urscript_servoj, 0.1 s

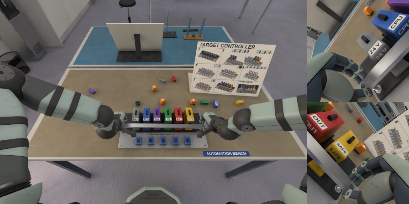R joints 125 43 20 131 24 43 -28, 441 -243 896, 5 0 -100, 100 -1 5, 15, tips 14 23 104, 21 50 105, 6 50 105, -8 36 47. L joints 112 26 45 129 53 45 4, 446 143 897, 6 1 -100, -100 0 -6, 15, tips 12 -23 104, 20 -51 104, 5 -51 106, -8 -36 47. Torso joints 767. Base. Head 0 53. Camera 129 -1 1493, 61 0 -80, 0 -100 0
servoj([2.1855, 0.7561, 0.3560, 2.2862, 0.4128, 0.7438, -0.4842]) # right
rq_move(209) # right
set_thumb([0.014, 0.023, 0.104]) # right
set_index([0.021, 0.050, 0.105]) # right
set_middle([0.006, 0.050, 0.105]) # right
set_ring([-0.008, 0.036, 0.047]) # right
servoj([1.9555, 0.4512, 0.7780, 2.2432, 0.9281, 0.7809, 0.0700]) # left
rq_move(208) # left
set_thumb([0.012, -0.023, 0.104]) # left
set_index([0.020, -0.051, 0.104]) # left
set_middle([0.005, -0.051, 0.106]) # left
set_ring([-0.008, -0.036, 0.047]) # left
set_torso([0.767])
set_base([0.000, 0.000, 0.0000])
set_head([-0.0021, 0.9180])

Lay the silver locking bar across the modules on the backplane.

servoj([2.1654, 0.7471, 0.3629, 2.2535, 0.3968, 0.7296, -0.4960]) # right
rq_move(254) # right
set_thumb([0.017, 0.044, 0.097]) # right
set_index([0.018, 0.040, 0.101]) # right
set_middle([0.005, 0.041, 0.101]) # right
servoj([1.9411, 0.4483, 0.7748, 2.2214, 0.9099, 0.7835, 0.0497]) # left
rq_move(254) # left
set_thumb([0.016, -0.042, 0.098]) # left
set_index([0.018, -0.043, 0.102]) # left
set_middle([0.004, -0.039, 0.100]) # left
